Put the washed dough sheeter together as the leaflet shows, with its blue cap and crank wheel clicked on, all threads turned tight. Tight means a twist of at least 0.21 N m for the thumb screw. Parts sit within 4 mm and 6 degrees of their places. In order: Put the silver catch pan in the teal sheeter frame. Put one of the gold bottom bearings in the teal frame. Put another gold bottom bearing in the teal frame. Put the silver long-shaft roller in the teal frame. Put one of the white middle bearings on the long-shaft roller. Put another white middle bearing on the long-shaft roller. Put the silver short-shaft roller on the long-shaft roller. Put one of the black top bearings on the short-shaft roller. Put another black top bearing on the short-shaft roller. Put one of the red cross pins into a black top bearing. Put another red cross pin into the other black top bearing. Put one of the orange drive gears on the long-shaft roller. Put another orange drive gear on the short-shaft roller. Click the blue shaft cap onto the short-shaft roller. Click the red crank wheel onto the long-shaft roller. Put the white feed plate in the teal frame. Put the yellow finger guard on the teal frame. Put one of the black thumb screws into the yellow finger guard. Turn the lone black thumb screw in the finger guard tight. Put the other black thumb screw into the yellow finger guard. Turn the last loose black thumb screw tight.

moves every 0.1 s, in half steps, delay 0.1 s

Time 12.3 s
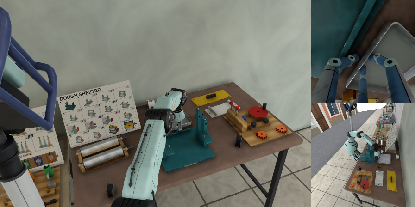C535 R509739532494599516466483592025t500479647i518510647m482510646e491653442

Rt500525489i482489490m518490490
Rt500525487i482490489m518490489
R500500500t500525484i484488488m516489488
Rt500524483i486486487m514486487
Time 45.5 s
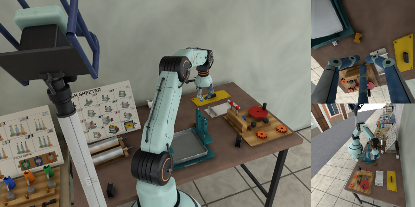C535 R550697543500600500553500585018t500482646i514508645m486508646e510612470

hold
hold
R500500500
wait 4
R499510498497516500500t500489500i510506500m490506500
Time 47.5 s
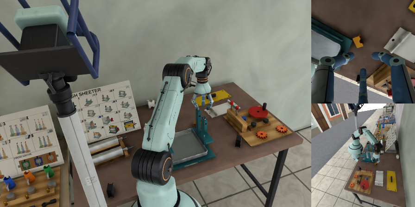C535 R549711542500599484596505529049t500467646i528516646m472516647e512625478

R499524498491536491500
R500524497491534491500
R499524498491534491500
R499522498492536489500
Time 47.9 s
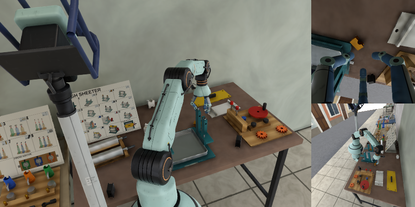C535 R549717541501597476600499499049t500467646i528516646m472516647e513631481

R499524498492534489500
R499522498492530489500
R500520500493528490500
R500512500497520492500
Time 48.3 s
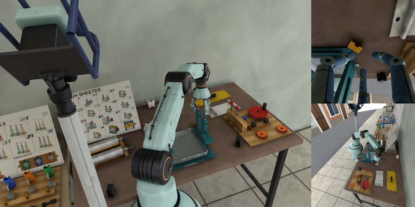C535 R549722540502595470596490474049t500467646i528516646m472516647e513637484

R500508500499510496500
hold
hold
hold
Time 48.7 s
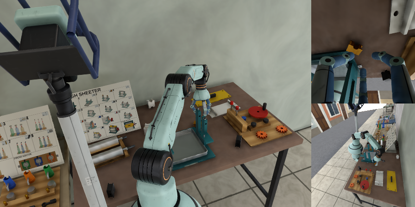C535 R549724540502595468592486464049t500467646i528516646m472516647e513640484

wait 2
Rt500487502i497498501m503498501
Rt500488501
Rt500488501i496498501m503498501
Rt500488500i496498501m504498501
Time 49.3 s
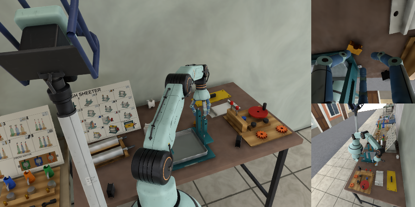C535 R549724540502595468592486465053t500456647i526515647m474515648e513639484

Rt500488500
Rt500488499i496498501m504498501
Rt500489499i496498501m504498501
Rt500491499
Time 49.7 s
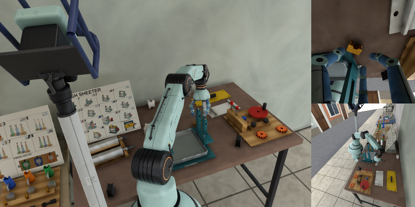C535 R549724540502595468592486465057t500441647i522513648m478513649e513639484

Rt500494499i496498500m504497500
Rt500495500i496497500m505497500
Ri495497499m505497499
Rt500497500i495497499m506497498
